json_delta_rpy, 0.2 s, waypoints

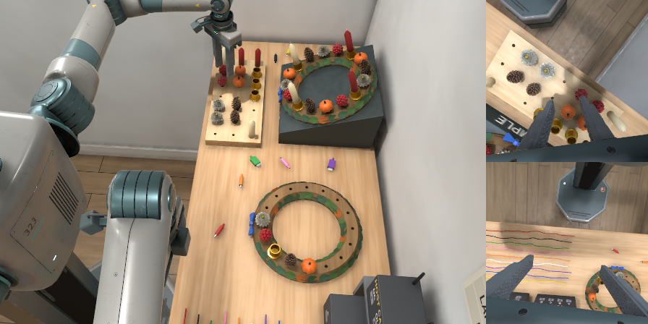R 412 -101 378, 0 0 -100, 0 100 0, 128. L 364 681 142, 0 -1 -100, -74 67 -1, 48. Base. Camera 578 -341 1091, -9 57 -82, 99 14 -1

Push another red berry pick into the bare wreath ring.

{"right": {"position": {"x": 0.1, "y": -0.9, "z": -0.4}}, "left": {"position": {"x": -18.7, "y": 31.7, "z": -12.0}, "rotation": {"roll": 0.4, "pitch": 0.3, "yaw": 0.5}}, "base": {"forward": -0.2, "left": 0.2, "turn_left": 0.0}}
